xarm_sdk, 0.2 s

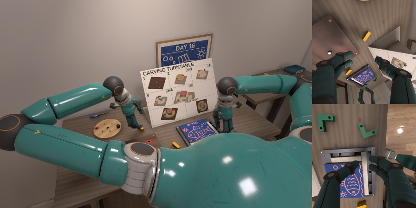R 378 -127 886, 2 -9 -100, -96 -26 0, 22, tips 0 -20 145, 12 19 147, -12 19 147. L 422 248 950, 29 -30 -91, 91 -23 36, 52, tips 0 35 146, 12 -34 146, -12 -35 147. Base. Camera -184 195 1471, 80 -3 -59, -7 -100 -4
right.set_servo_cartesian([377.6, -126.6, 885.9, 179.8, -5.1, -74.8])
right.set_gripper_position(145)
right.move_thumb(0.0, -19.8, 145.2)
right.move_index(11.5, 18.9, 146.7)
right.move_middle(-11.5, 18.8, 146.6)
left.set_servo_cartesian([421.5, 247.6, 950.2, 158.5, 11.9, 71.4])
left.set_gripper_position(353)
left.move_thumb(0.0, 35.1, 145.6)
left.move_index(11.5, -34.0, 146.5)
left.move_middle(-11.5, -34.8, 146.8)
base.move(0.0, 0.0, 0.0)

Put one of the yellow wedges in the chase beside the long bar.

right.set_servo_cartesian([378.9, -129.8, 889.9, 180.0, -4.7, -73.3])
right.set_gripper_position(146)
right.move_thumb(0.0, -19.9, 145.2)
right.move_index(11.5, 19.1, 147.0)
right.move_middle(-11.5, 18.3, 146.5)
left.set_servo_cartesian([423.4, 247.2, 949.1, 159.1, 11.0, 70.5])
left.set_gripper_position(268)
left.move_thumb(0.0, 26.1, 145.6)
left.move_index(11.5, -26.0, 146.5)
left.move_middle(-11.5, -25.8, 146.8)
